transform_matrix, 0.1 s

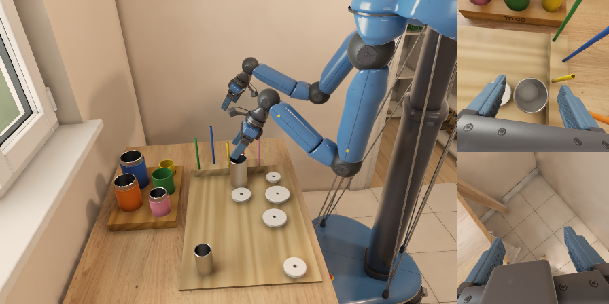R 659 -215 884, 49 0 -87, -12 -99 -6, 94. L 472 207 922, 50 15 -86, 28 -96 0, 80. Base. Camera 95 1162 1587, 33 -77 -55, -93 -36 -5
right matrix: 0.865 -0.118 0.488 0.659 -0.133 -0.991 -0.002 -0.215 0.484 -0.063 -0.873 0.884; gripper: 0.094
left matrix: 0.820 0.285 0.496 0.472 0.242 -0.959 0.151 0.207 0.519 -0.003 -0.855 0.922; gripper: 0.080
base: 0.000 0.000 0.000

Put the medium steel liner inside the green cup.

right matrix: 0.865 -0.118 0.488 0.660 -0.133 -0.991 -0.002 -0.215 0.484 -0.063 -0.873 0.884
left matrix: 0.823 0.281 0.494 0.470 0.240 -0.960 0.145 0.203 0.514 -0.001 -0.857 0.917
